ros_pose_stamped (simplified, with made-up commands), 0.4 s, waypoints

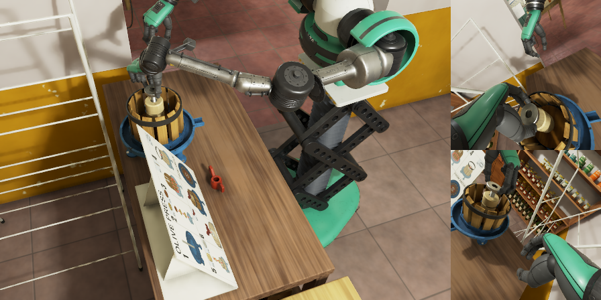R 540 -239 233, 0 1 -100, 94 34 0, 26, tips 15 26 124, 24 67 125, 6 67 125, -10 40 66, -21 39 60. L 620 -5 249, -3 -4 -100, -24 97 -3, 42, tips 15 -16 124, 24 -72 126, 7 -73 125, -10 -43 56, -22 -42 51. Base. Camera 758 940 1018, -25 -63 -74, -94 34 2
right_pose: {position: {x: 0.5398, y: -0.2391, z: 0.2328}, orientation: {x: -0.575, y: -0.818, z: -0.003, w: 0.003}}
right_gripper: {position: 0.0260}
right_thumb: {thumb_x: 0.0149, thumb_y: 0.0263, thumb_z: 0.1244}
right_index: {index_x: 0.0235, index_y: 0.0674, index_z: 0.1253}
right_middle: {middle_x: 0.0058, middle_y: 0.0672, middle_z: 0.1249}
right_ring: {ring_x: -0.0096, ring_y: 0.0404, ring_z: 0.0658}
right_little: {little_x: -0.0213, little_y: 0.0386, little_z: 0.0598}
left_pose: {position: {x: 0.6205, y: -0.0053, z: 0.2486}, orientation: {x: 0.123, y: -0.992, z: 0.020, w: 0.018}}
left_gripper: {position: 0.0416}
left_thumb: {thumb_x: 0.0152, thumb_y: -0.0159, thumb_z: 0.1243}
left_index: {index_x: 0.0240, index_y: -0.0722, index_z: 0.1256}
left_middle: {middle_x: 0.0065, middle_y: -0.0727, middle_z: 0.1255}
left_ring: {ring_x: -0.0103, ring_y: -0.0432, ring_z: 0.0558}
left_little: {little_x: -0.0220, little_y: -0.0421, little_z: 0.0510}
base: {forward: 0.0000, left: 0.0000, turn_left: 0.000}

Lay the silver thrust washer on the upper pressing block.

right_pose: {position: {x: 0.5395, y: -0.2390, z: 0.2329}, orientation: {x: -0.575, y: -0.818, z: -0.003, w: 0.003}}
right_gripper: {position: 0.0255}
right_thumb: {thumb_x: 0.0150, thumb_y: 0.0259, thumb_z: 0.1244}
right_index: {index_x: 0.0235, index_y: 0.0671, index_z: 0.1252}
right_middle: {middle_x: 0.0058, middle_y: 0.0669, middle_z: 0.1244}
right_ring: {ring_x: -0.0098, ring_y: 0.0408, ring_z: 0.0650}
right_little: {little_x: -0.0211, little_y: 0.0386, little_z: 0.0599}
left_pose: {position: {x: 0.6208, y: -0.0048, z: 0.2438}, orientation: {x: 0.124, y: -0.992, z: 0.019, w: 0.017}}
left_gripper: {position: 0.0267}
left_thumb: {thumb_x: 0.0160, thumb_y: -0.0312, thumb_z: 0.1221}
left_index: {index_x: 0.0230, index_y: -0.0652, index_z: 0.1243}
left_middle: {middle_x: 0.0062, middle_y: -0.0662, middle_z: 0.1240}
left_ring: {ring_x: -0.0107, ring_y: -0.0428, ring_z: 0.0553}
left_little: {little_x: -0.0213, little_y: -0.0416, little_z: 0.0513}
base: {forward: 0.0000, left: -0.0001, turn_left: 0.000}
